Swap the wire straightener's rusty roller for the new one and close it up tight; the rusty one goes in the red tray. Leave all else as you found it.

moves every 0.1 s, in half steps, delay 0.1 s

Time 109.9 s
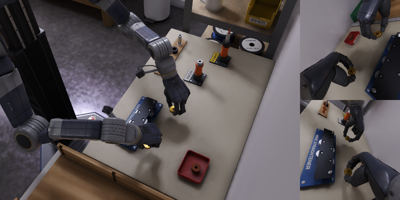C553 R492731379500600500581500559022t516528624i523564625m506565626r490541559l479540553e402708373 L516730417500600499441501581022t515472624i523434625m506434625r490460559l479460553e473710506

R444472528501474502500 L428474535503474501500r500499498l500499499
R456488524501478502500i499493498r500501498l500501499 L442488527501478502500l500499499
R470504516500484500500l500501499 L462504519500484500500r499499499
R484510508500490500500 L478510511502490499500
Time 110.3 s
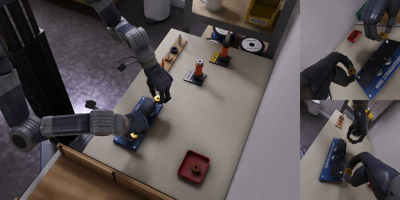C553 R482726384500600500569500572022t516528624i524564625m507565625r490542557l478541552e399709375 L503726423500600499428501569022t515471624i524434625m506434625r490459557l479459552e461715505

Rr499501499 L489506504r499499499l500499499
hold
hold
hold
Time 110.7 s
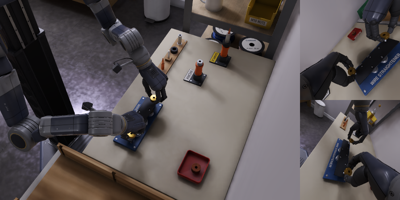C553 R481727385500600500567500574022t516528624i524564625m507565625r490542556l478541551e398710375 L501727424500600500426500567022t515471624i524434625m506434625r490458556l478458551e459716505

hold
hold
L499500503
hold
hold
